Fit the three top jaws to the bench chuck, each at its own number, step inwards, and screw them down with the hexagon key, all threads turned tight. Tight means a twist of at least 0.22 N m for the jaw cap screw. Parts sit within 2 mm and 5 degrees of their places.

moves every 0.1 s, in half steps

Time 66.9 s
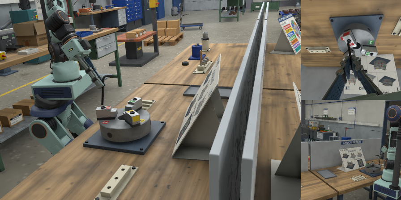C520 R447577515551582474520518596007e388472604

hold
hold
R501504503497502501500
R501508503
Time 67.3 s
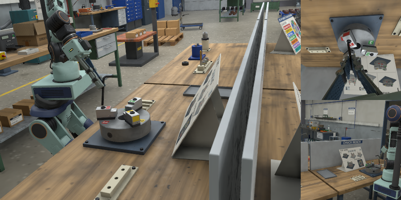C520 R447577516550582473521519596007e388472605

R501508503497502501500
R500506500
R500504500
R500504500
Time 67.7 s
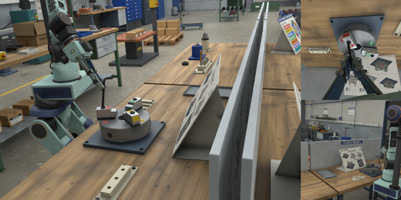C520 R447579516550582472521520596007e389472605

R501502503
R503502504501500498500
R498504499509500491500
R489502490520500483500
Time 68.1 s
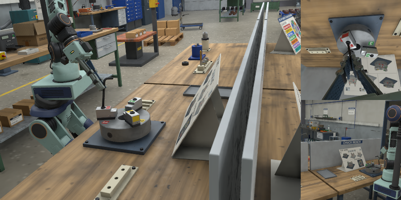C520 R447579516552581473522518596007e389472604

R485504485525500479500
R485504485523500483500
R491506491514500491500
R497506496
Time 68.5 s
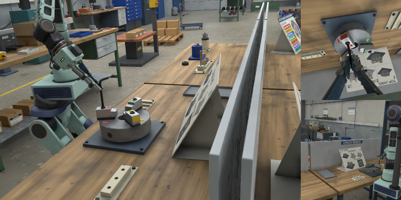C520 R445580513562577486522500597007e392474594

hold
R500502500
hold
hold
R500502500500500500517
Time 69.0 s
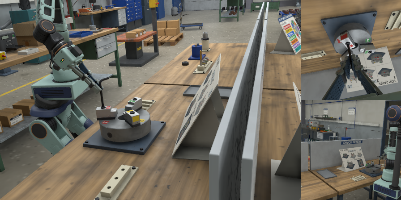C520 R445580513562577486523500597007e392474594

hold
R500502500
hold
hold
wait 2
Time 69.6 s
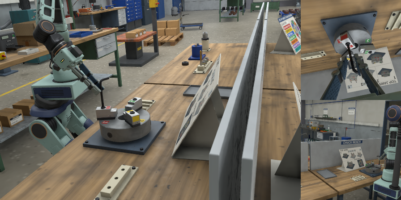C520 R445581513562577486523500597024e392474593

hold
R492500503502500505500
R484498505502500513500
R478488507507500533500
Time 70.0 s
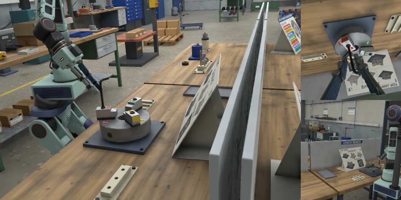C520 R442580514556582487523500597024e392474595

R477478506512500554500
R483474502514500564500
R490476502516502565476
R500480509519502562500
